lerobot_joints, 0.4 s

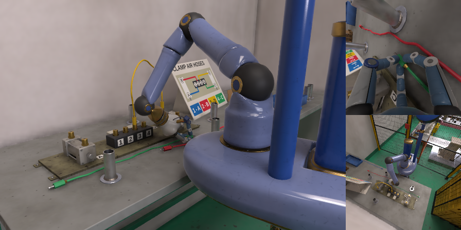R joints 33 58 35 117 -78 80 -4, 364 -193 8, -34 -68 -65, 29 58 -76, 14, tips 0 -18 144, 14 -1 141, -13 -2 141. Torso joints 591. Base. Camera -154 749 428, 51 -81 -29, -85 -53 -1
{"j1.pos": 33.5, "j2.pos": 58.3, "j3.pos": 35.1, "j4.pos": 116.8, "j5.pos": -78.0, "j6.pos": 80.2, "j7.pos": -3.9, "grip.pos": 10, "thumb_x.pos": 0.0, "thumb_y.pos": -18.0, "thumb_z.pos": 144.1, "index_x.pos": 14.5, "index_y.pos": -1.4, "index_z.pos": 141.2, "middle_x.pos": -13.0, "middle_y.pos": -1.6, "middle_z.pos": 141.4, "t1.pos": 591.5, "forward.pos": 0.0, "left.pos": 0.0, "turn_left.pos": 0.0}

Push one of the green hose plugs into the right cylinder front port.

{"j1.pos": 34.4, "j2.pos": 54.5, "j3.pos": 36.1, "j4.pos": 118.5, "j5.pos": -76.0, "j6.pos": 80.3, "j7.pos": -5.9, "grip.pos": 0, "thumb_x.pos": 0.0, "thumb_y.pos": -10.3, "thumb_z.pos": 141.0, "index_x.pos": 1.4, "index_y.pos": -0.4, "index_z.pos": 136.2, "middle_x.pos": 0.2, "middle_y.pos": -1.3, "middle_z.pos": 135.7, "t1.pos": 591.1, "forward.pos": 0.0, "left.pos": 0.0, "turn_left.pos": 0.0}
